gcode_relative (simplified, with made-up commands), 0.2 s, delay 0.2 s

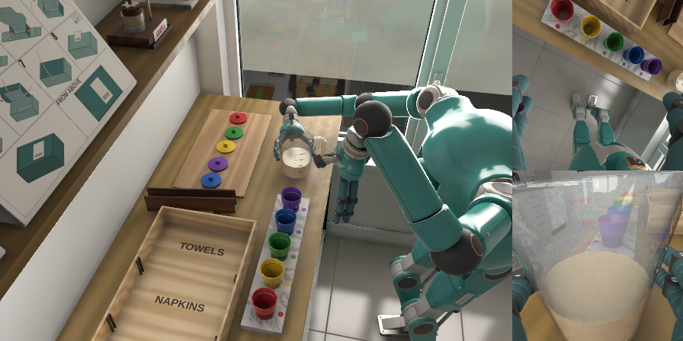R 498 -260 86, -2 99 -15, 100 2 0, 109, tips 0 -63 146, 12 65 147, -12 61 147. L 471 247 411, 21 -20 -96, 16 -96 23, 126, tips 0 75 145, 12 -74 147, -12 -74 147. Base. Camera 646 1005 1170, 0 -74 -67, -100 3 -3

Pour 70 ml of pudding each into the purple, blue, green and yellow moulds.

T1 G91 G1 X-9.0 Y27.6 Z17.6 A-0.1 B-0.1 C-2.1 S93.6
